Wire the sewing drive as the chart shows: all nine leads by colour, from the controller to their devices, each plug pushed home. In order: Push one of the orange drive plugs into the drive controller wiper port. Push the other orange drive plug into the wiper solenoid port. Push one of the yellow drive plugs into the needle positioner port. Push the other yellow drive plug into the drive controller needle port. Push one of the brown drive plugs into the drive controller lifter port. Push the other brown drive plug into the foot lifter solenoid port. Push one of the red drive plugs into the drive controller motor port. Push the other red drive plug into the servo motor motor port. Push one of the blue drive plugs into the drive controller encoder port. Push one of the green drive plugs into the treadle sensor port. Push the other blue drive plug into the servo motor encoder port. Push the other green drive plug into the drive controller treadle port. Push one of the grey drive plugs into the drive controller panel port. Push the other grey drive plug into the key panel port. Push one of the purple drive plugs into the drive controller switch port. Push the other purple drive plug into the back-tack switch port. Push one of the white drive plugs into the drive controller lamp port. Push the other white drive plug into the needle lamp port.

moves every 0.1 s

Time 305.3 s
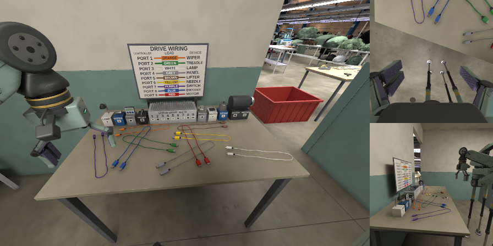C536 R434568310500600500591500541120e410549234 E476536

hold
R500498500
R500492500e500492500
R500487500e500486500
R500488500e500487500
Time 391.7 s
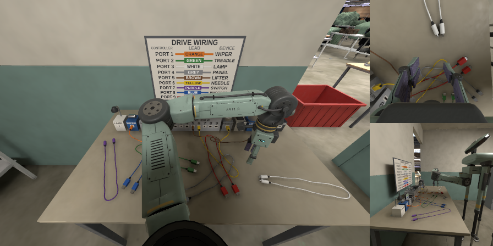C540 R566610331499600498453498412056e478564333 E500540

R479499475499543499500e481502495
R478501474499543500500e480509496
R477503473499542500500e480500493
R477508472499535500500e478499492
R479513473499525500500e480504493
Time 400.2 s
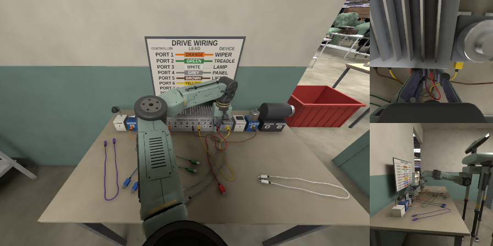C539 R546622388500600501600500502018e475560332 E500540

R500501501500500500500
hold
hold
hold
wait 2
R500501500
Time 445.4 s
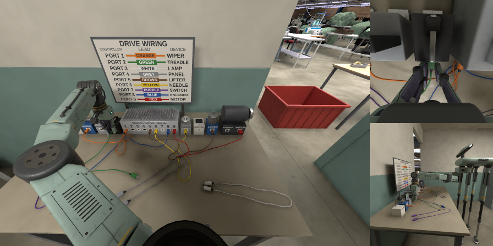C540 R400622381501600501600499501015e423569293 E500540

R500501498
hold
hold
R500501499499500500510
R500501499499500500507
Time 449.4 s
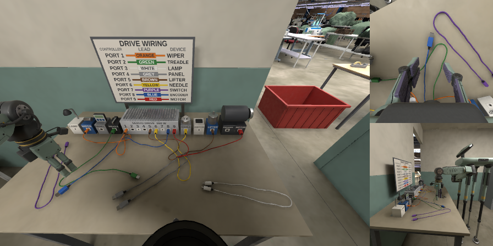C540 R383612319500600498407501536056e416549236 E500540

R492514476500484500500
R494513483500493500500
R497508490
R499504495500499500500
R499502498
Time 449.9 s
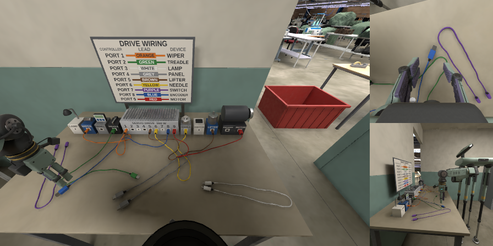C540 R381618310500600498402501520056e416551229 E500540

R500501499
hold
hold
hold
R500504499499508500470
R501508498498516500500e499503501
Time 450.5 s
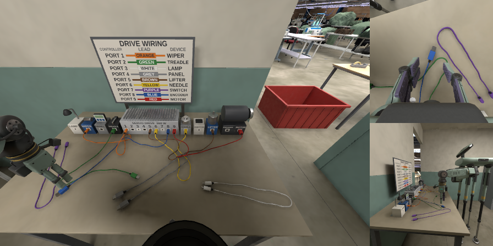C540 R381619310500600498403501525055e416552229 E500540

R502515498498523500500e498506499
R503520497498526501500e497510498
R502522498499518501500e497511497
R501519499e498509498
R500512500
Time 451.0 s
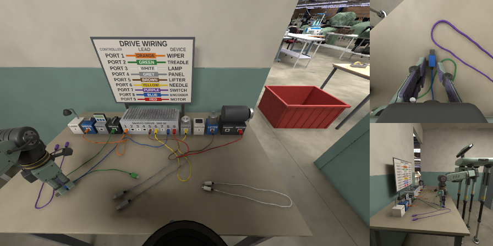C540 R382629309498600495416501554026e415556228 E500540

R499506500500500500500
R500502500
hold
hold
hold
R500500500500500500474
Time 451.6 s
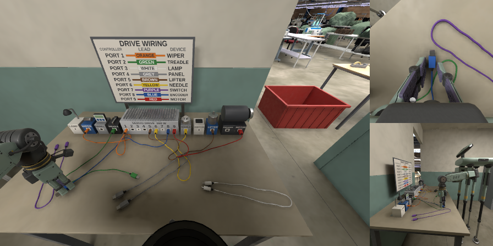C540 R382630309498600495416501554026e415557228 E500540

hold
hold
hold
hold
hold
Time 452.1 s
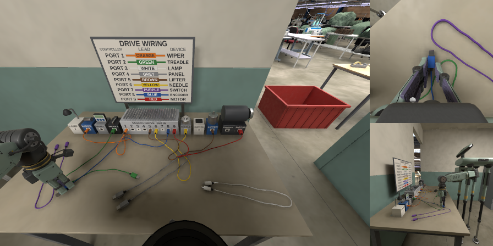C540 R382630309498600495416501554015e415557228 E500540

hold
hold
hold
hold
R500491500501500499500
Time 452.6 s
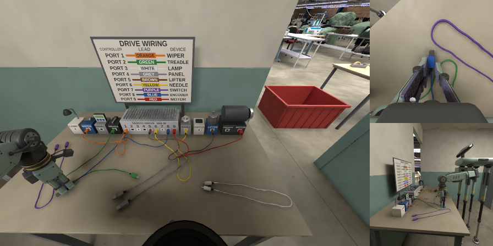C540 R382630309498600495416501554015e415557228 E500540

R503481501502500499500
R512470502503500499500
R523463504
R537463505501505499500e505491492
R549471507500512499500
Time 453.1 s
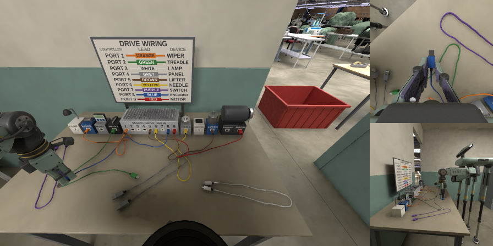C540 R394613311500600499419500558015e417552224 E500540

R555483508500520499500
R558492508500526499500
R558499507500529499500e499500503
R558500508500530499500e498500507
R560501508500531499500e497501512
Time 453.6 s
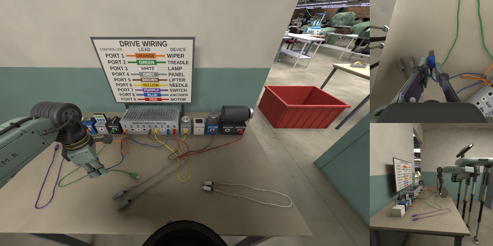C540 R421610315499600500452500587015e418551225 E500540

R558501508499531498500e495503517
R558500508499531498500e494502522
R558500509500531499500e494502527
R558501509500530499500e495501531
R558501509500529499500e496501537
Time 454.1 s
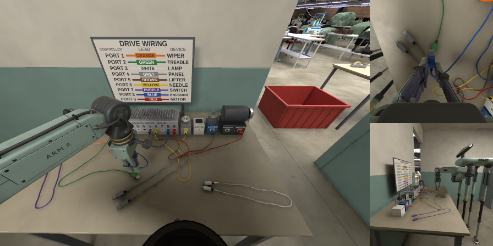C540 R456610320499600499512501599015e415551238 E500540

R557500511500529499500e498500543
R558499512500529499500e501498549
R559500513500528499500e505497554
R559500514500527499500e510497559
R558500514500527499500e515498560
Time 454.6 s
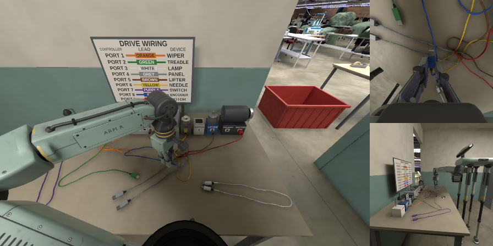C540 R484610325499600499556501583015e417549265 E500540

R557500515500526499500e520498560
R555500515501525499500e522509561
R552500514501523499500e523518559
R543500511500519499500
R534500509500515499500
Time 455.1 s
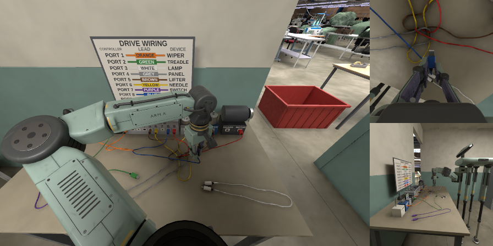C540 R512610333500600499586501551015e430553296 E500540

R521500505500510499500
R512500503500506499500
R506499502
hold
R500500500
hold
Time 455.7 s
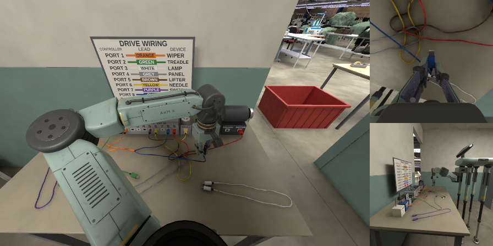C540 R518609335500600499591500542015e434553302 E500540

hold
hold
R507500504501502500500
R515501510501505500500
R525502518501508500500
R534503524501510500500e532499530
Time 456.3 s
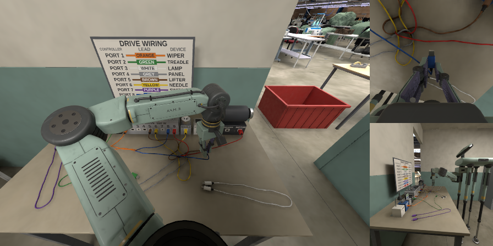C540 R524610339500600500593500536015e439554308 E500540

R542503528502512500500e539499533
R546503531502514500500e544501533
R547503532502515500500
R547503533503514500500
R546506535503513499500
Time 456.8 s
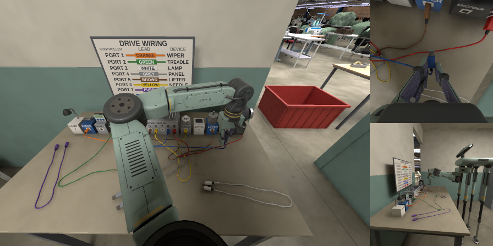C540 R548612355499600502599501512015e463555325 E500540

R541510535502512499500e543509520
R527516532502508499500
R512520527502504499500
R503518521
R500512515
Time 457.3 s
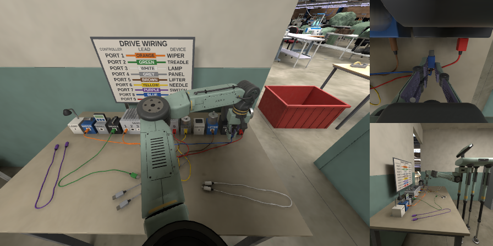C540 R560620370500600504600500499015e477561332 E500540

R500506509
R500502504
hold
hold
R500500500
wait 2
R500500501
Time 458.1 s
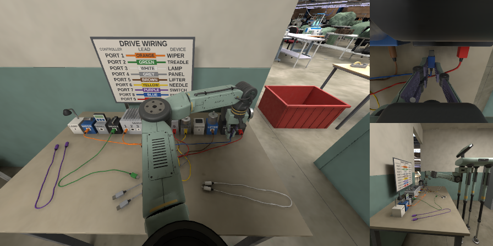C540 R560621373500600504600500499015e477563333 E500540

R500500503500499500500
R500500504
R500500505500499500500
R500500505
R500500506
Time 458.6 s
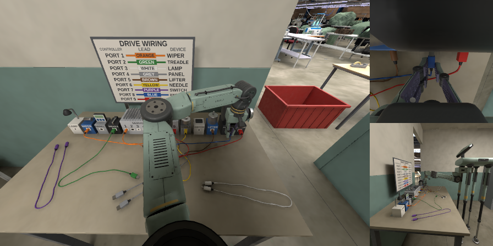C540 R560621375500600504600500500015e478563333 E500540

R500500506
R500500506
R500501506
R500501506e503496500
R500501507e503497500
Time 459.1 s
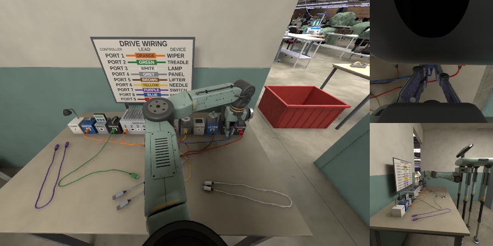C540 R560621378500600504600500500015e480563333 E500540

R500501508
R500501509
R500501511
R500501512
R500501511
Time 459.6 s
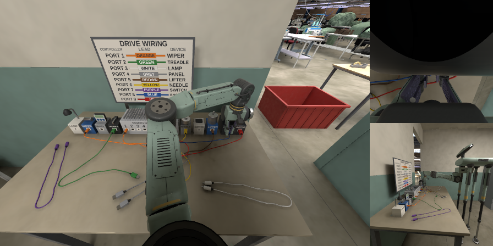C539 R560621380500600502600500500015e481563334 E500540

R500501514
R500501516
R500501501500500500500
hold
hold
